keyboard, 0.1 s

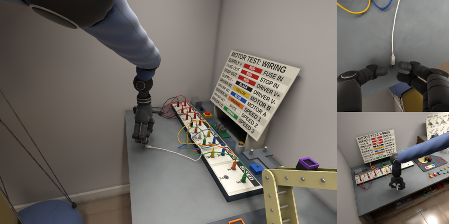R -104 484 651, -2 100 -3, -28 -4 -96, 19, tips 0 -21 159, 15 20 160, -15 20 160. Base. Camera 538, 0 47 88, 100 0 0

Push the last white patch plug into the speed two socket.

> d5 f7 s2 q1 x1
